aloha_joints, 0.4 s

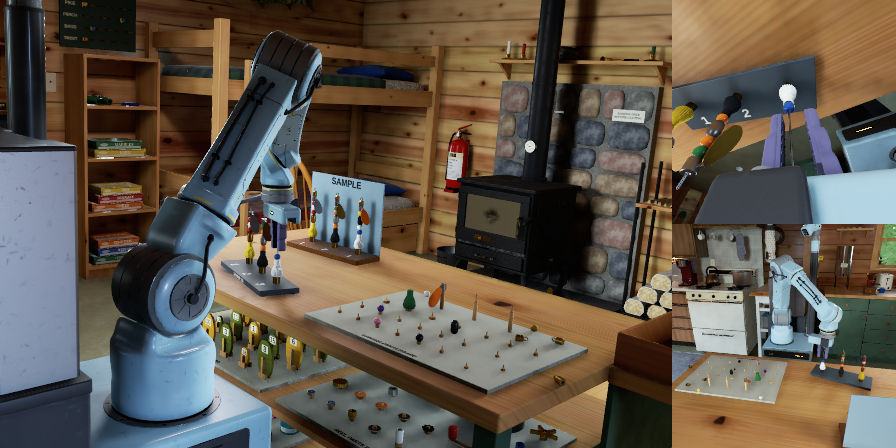R joints -6 34 40 102 -45 63 56, 477 277 102, 2 -1 -100, -26 -96 1, 21. Torso joints 464. Base. Camera -427 -871 432, 67 72 -19, 74 -67 6
[-0.111, 0.591, 0.692, 1.774, -0.781, 1.108, 0.977, 0.29, 0.464, 0.000, 0.000, 0.000]

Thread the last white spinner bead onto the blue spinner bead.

[-0.107, 0.601, 0.687, 1.731, -0.786, 1.143, 0.937, 0.29, 0.464, 0.000, 0.000, 0.000]
